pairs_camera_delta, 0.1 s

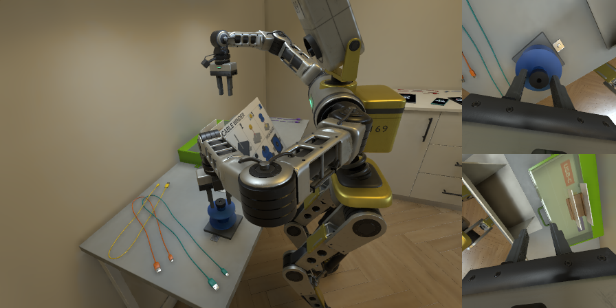R -23 -269 983, 10 87 49, -79 -23 56, 40. L -33 149 707, 10 87 49, 97 -19 15, 43. Base. Camera 575, -10 -87 -49

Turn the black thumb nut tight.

R: position x=+0 y=+0 z=+0 | L: position x=+0 y=+0 z=+0 rotation rx=-2.6 ry=-23.4 rz=-13.3 | base forward=+0 left=+0 turn_left=+0.0
